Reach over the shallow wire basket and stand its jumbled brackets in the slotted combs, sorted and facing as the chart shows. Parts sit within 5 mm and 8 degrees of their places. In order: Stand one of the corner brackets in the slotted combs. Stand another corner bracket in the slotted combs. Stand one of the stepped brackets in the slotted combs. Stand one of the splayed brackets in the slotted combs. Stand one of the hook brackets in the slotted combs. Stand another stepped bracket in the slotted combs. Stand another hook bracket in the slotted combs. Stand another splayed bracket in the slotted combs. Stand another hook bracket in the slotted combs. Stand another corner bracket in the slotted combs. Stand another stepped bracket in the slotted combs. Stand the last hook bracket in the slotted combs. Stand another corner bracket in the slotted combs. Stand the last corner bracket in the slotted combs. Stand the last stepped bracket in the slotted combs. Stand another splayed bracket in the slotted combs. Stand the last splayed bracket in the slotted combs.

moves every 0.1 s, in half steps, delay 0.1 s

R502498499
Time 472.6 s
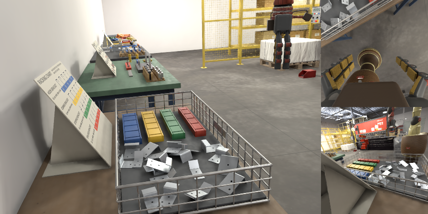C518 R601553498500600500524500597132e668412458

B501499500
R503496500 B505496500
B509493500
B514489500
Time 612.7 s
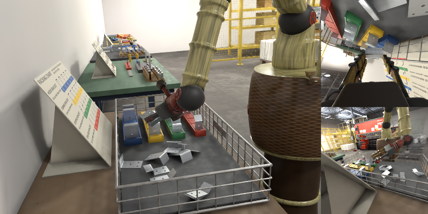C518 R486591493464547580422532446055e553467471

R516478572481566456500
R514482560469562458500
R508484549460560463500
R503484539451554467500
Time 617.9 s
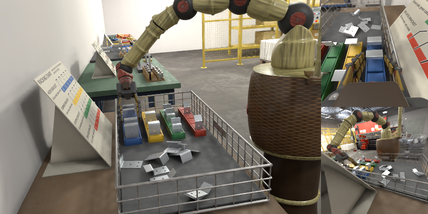C518 R456605529513565425402500483066e525493559

R509420457522506480460
R516432421540512466460
R517456395551516462500
R519480385557520465500
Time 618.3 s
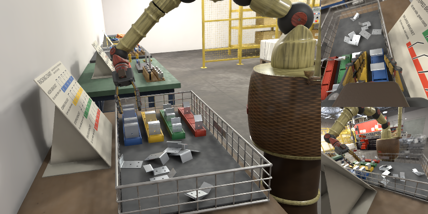C518 R458591518519576438402518491066e528477549

R517492387559526474460
R516490391557528485460
R514486392555530495460
R514488389549532504460
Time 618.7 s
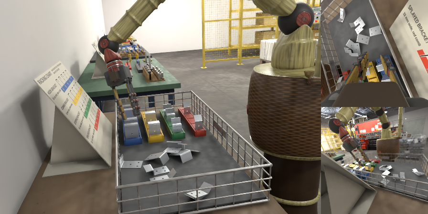C518 R461589493524592469407531521037e530465525

R512492386544532514500
R512502386538532519500
R510524390529530523500
R513552403519526524500
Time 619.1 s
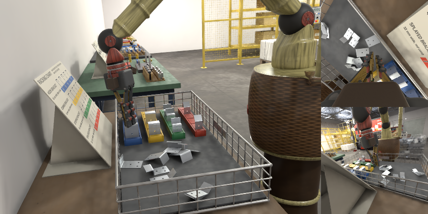C518 R463589468509599495414511549001e537459502

R510576441508516517500
R504584479
R501564502500502503500
R502536506
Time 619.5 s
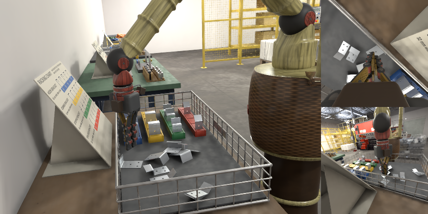C518 R464606457500600501418500557000e538466490

R502510503
hold
hold
hold
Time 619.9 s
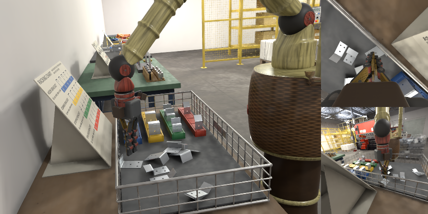C518 R464609457499600501418499558000e537469489

hold
hold
hold
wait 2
R501508502
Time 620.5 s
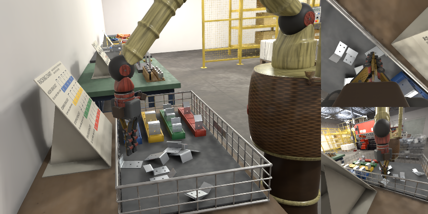C518 R464609457499600500418499558000e537469489

R501520502499500498500
R502532503
R501534502
R504534502
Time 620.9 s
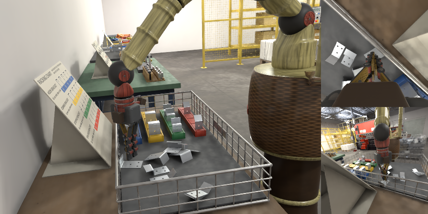C518 R464614458500600500418500558000e536472489

R503526500
R504518502
R502510503
R502502506498502501500
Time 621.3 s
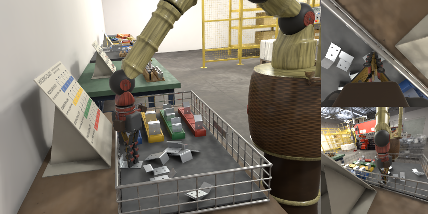C518 R464620457500600500418500558000e534477488

R506502511500504500500
R508502519500508500500
R510502525500510500500
R511502530500514500500
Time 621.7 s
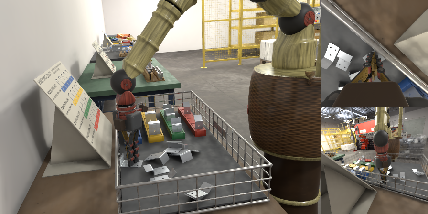C518 R464620460499600499421500561000e534477489

R512502531502520499500
R511502530502524499500
R510502528500528500500
R510502525500532500500
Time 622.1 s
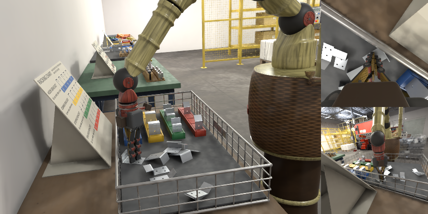C518 R465620465499600500431500572000e534475492

R509502524502534499500
R509502521502538499500
R509502521502542499500
R508502519500546500500
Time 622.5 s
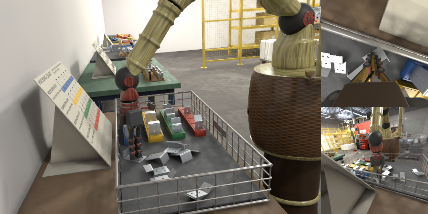C518 R466620469500600500452500588000e534473495

R505502516500550500500
R504502515502554499500
R501502514502556499500
R501502514503560500500
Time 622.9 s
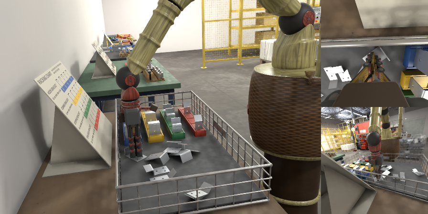C518 R466620472500600500487500599000e534473496

R500502513500564500500
R500502510500570500500
R499502508500572500500
R499502508502570499500
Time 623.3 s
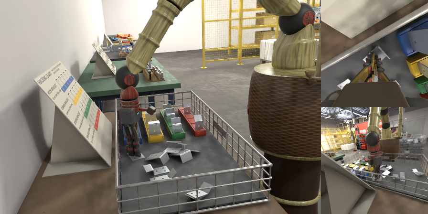C518 R465620474500600500534500594000e534473498

R499502508502566499500
R501502507500550500500
R502502506500532500500
R504502505500516500500
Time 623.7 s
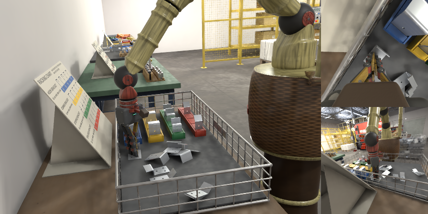C518 R464620475500600500569500573000e533474498

hold
hold
R504494502
R504482502
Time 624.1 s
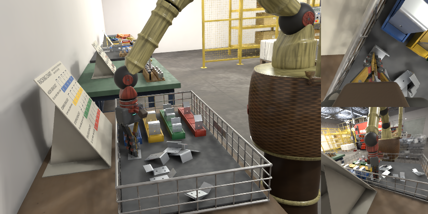C518 R464620475500600500572500570000e533474498

R504452502
R502420503
R502390503
R504376502499496498540
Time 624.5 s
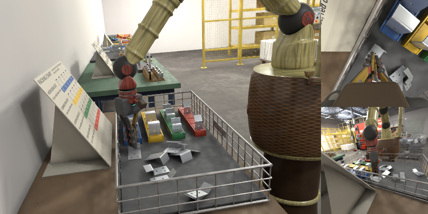C518 R464609476500600500572500570000e536467499

R504396505496476495540
R506432511492454493540
R506470513488442492540
R504490512485436494540
